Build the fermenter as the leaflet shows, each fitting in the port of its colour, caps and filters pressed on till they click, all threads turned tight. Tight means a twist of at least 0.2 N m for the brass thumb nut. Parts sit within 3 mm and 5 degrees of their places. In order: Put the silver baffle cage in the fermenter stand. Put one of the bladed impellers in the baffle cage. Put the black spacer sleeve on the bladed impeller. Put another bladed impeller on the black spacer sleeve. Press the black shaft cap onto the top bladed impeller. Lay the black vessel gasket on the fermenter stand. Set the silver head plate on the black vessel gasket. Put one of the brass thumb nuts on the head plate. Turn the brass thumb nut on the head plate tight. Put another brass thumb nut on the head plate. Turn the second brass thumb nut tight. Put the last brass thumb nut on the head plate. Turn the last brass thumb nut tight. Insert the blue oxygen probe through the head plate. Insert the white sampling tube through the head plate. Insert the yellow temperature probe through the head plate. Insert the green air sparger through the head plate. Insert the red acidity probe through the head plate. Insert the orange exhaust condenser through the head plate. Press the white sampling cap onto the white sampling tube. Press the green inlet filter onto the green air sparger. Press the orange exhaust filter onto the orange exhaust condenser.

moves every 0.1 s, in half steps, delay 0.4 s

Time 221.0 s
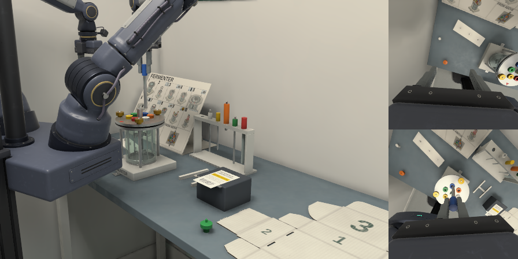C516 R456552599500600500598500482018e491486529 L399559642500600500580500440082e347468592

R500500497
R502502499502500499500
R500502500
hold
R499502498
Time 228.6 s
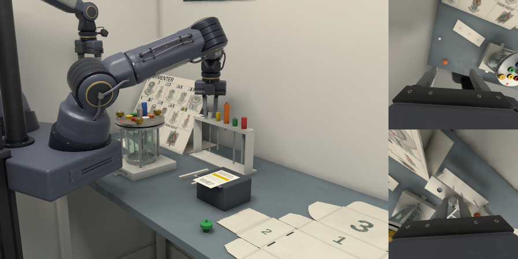C516 R514593614500600500599500485021e508517538 L399559642500600500580500440082e347468592

R499472498
R499444498
R497416500
R497398500e484462499
R497390500e483464500
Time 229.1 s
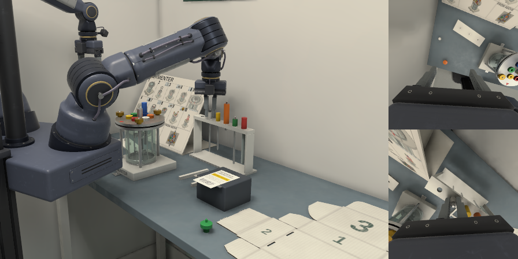C516 R514592614500600500599500485014e508517538 L399559642500600500580500440082e347469592

R499388498e480464502
R496394498e477466506
R492400496499498498500e477466506
R475422486e483468493
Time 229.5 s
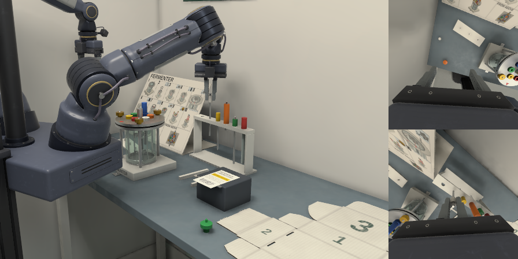C516 R514574614500600500599500485014e505510536 L399559642500600500580500440082e347468592

R454446474500496500500
R432462460500496500500
R414472451500494500500
R405482445500494500500
